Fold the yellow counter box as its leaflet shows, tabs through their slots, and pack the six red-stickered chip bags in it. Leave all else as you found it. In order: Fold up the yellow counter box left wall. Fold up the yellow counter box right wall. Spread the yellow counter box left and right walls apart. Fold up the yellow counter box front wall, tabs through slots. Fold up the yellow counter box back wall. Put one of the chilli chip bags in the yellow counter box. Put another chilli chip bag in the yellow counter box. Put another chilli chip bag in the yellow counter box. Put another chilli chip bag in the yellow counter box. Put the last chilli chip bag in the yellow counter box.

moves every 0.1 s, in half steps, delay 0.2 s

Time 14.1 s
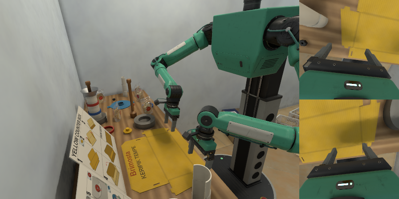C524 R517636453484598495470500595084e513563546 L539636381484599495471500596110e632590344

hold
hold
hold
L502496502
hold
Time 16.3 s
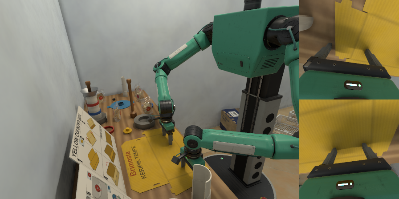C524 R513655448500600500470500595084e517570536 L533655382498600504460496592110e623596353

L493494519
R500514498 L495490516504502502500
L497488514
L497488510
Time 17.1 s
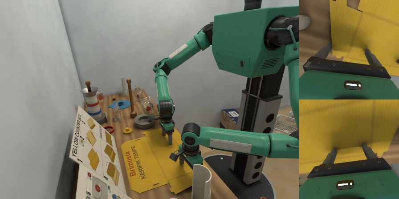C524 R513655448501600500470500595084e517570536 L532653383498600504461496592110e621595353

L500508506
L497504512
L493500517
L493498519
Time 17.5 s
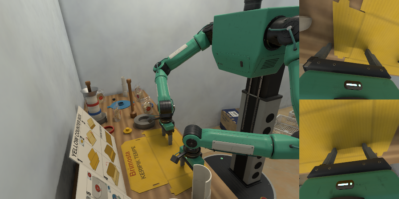C524 R513655448500600500470500595084e516570536 L532655383498600505461495592110e622596354

L495496518
L495492516
L497482516504502502500
L495474518508502503500
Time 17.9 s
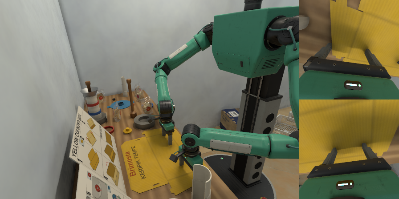C524 R513655448501600500470500595084e516570536 L532655383499600504460496592110e621596354

L495466514508500503500
L497462510508500503500
L497464512506502504500e498500500
L497468518502504502490e492502505
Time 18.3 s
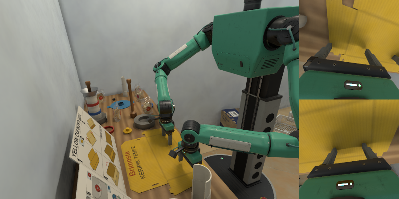C524 R513655448500600500470500595084e516570535 L531649387497600508461492592110e621595353

L498476522498506498500e484500507
L498482522496508498482e480500507
L498490524496510498500
L498496528496510498485
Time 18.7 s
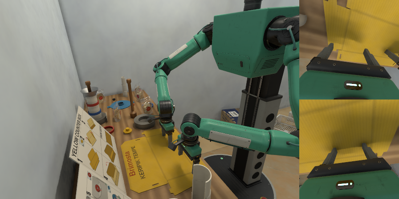C524 R513655448500600500470500595084e516570535 L530643390497600509464491593091e619596354

L494500530496508498500
L492506531496504498487
L492516529498502498500
L494524526500502500486
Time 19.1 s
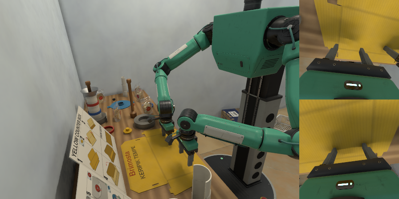C524 R513655448500600500470500595084e516570535 L529642396498600506470494595060e614596357

L496534522
L497540516e498514522
L497542510e500514522
L499538508
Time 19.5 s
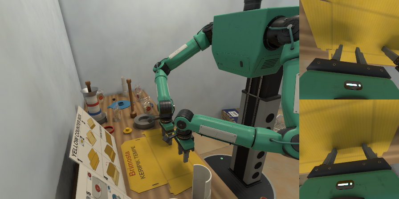C524 R513655448500600500470500595084e516570535 L528649401499600505471495595042e613599360

L500522502
hold
hold
hold
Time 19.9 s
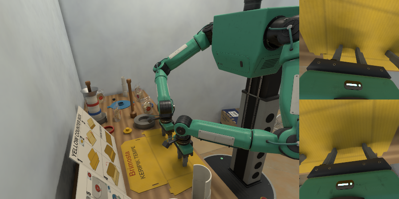C524 R513655448500600500470500595084e516570535 L527655402499600505471495595042e613600362

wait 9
L500502500
hold
hold
L498488500500500500508
L500476494500498500539
L505474464500494500500
L513482429500490500539e526484466
L516488411500488500500e533482462
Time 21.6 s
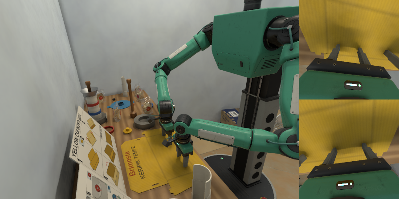C524 R513655448500600500470500595084e516570535 L527652401498600505470495595079e614598360

L516494415500488500500e530484464
L512510437500492500500e522488476
L509526461e515496491
L505530484
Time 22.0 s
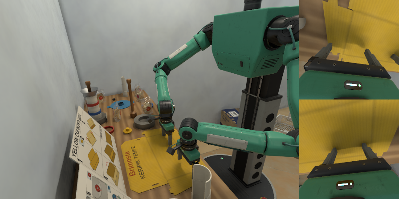C524 R513655448500600500470500595084e516570536 L530650384498600505462494592108e621595353

L502526496
L500514500
hold
hold
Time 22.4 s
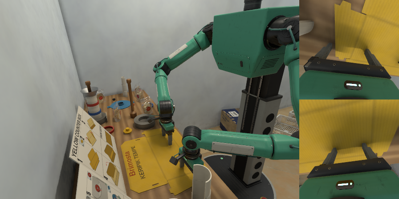C524 R513655448500600500470500595084e516570535 L531655380498600505461495592108e622595353

L499504510
L495504518
L494504525
L494504526
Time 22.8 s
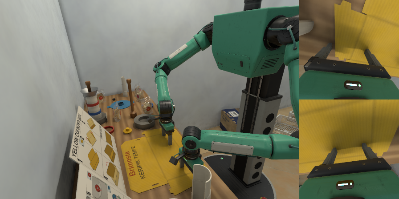C524 R513655448500600500470500595084e516570535 L531655381498600504461496592109e621596353

L495500518
L499496512
L499490512
L499488508
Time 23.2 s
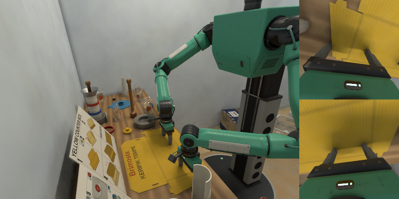C524 R513655448500600500470500595084e516570536 L530655383499600503461497592110e620596354

L504492496
L507496483
L505502486
L502508496e502504506
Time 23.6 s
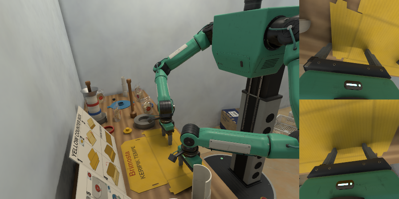C524 R513655448500600500470500595084e516570535 L531654382498600504461495592108e621595352

L498510506
L497506512
L495504518
L494502525
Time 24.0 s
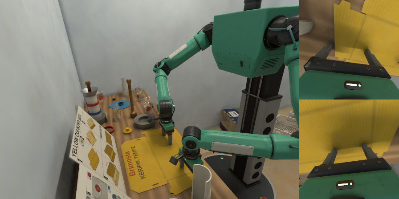C524 R513655448500600500470500595084e517570535 L531655381498600504461495592109e621595353

L493498521
L497494512
L497484512506500502500
L497474514
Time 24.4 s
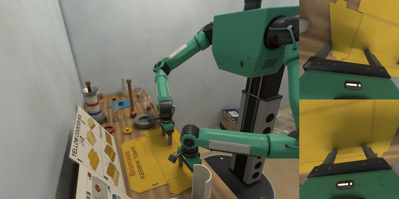C524 R513655448500600500470500595084e516570536 L530655383499600503461496592110e620596354

L497466518508502503500
L496462522510502505500e502502500
L494464526510504503500
L494468530506506502490
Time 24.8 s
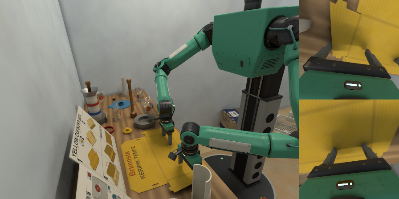C524 R513655448500600500470500595084e516570536 L530650384497600506461493592110e621595353

L494474534502508500500
L494484534502508500500
L496492522
hold
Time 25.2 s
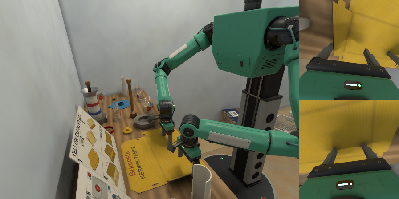C524 R513655448500600500470500595084e516570536 L529644389497600508465492593101e618595353

hold
L500500502500500500500
hold
hold
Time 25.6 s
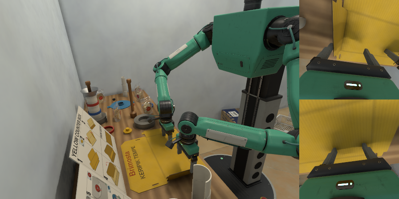C524 R513655448500600500470500595084e516570536 L529643390497600508466491594101e617595354

L499498512498504500484
L498498524498510500469
L496502532498510498500
L494506532496506498486
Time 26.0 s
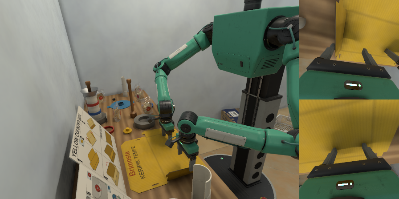C524 R513655448500600500470500595084e516570536 L529643392498600507469493595070e616595354

L492514533e484514527
L490522529500500500486
L494534525
L495542516
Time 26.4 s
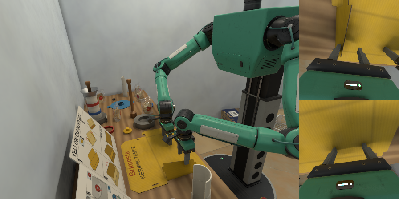C524 R513655448500600500470500595084e516570535 L527646399499600505471495596042e613597359

L499544510
L498540506
L500524502
hold
